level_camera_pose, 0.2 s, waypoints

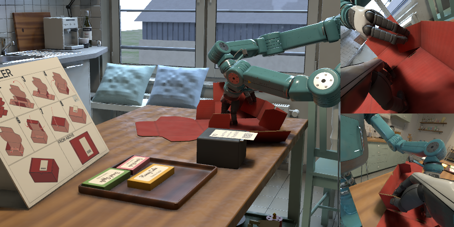R 300 330 1773, 50 87 2, 4 0 -100, 0, tips 17 39 123, 21 50 124, 4 51 126. L 210 404 1699, -1 100 1, 25 1 -97, 26, tips 16 -18 106, 16 -76 107, 6 -43 74. Base. Camera 1253, 0 21 98, 100 0 0
R575583693550587502504500400000t500500500i500500500m500500500 L553601675499600501525501403026t500500500i500500500m500500500 B500500500

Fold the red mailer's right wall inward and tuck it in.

R574584694549587502504501400000t503535481i498479487m501484491 L553605674500600500524500403031t498502501i498493504
